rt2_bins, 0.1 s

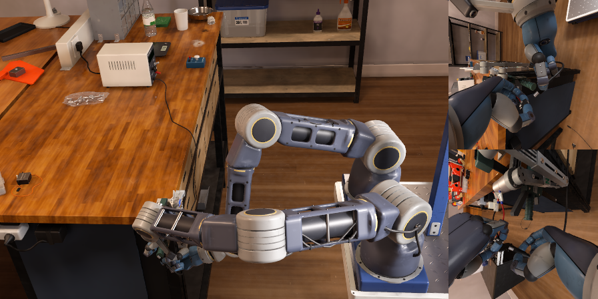R 797 103 968, 85 51 9, 38 -49 -79, 2, tips 16 26 90, 16 44 92, 5 38 53, -8 36 47. L 829 78 988, 48 4 -88, 31 93 21, 0, tips 14 -26 90, 16 -42 91, 5 -37 55, -9 -34 49. Camera 476 1069 2003, 11 -82 -56, -99 -9 -6

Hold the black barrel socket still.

0 130 127 130 133 129 122 255 128 128 128 128 128 128 128 128 128 128 128 128 128 128 128 128 128 128 255 128 128 128 128 128 128 128 128 127 128 127 127
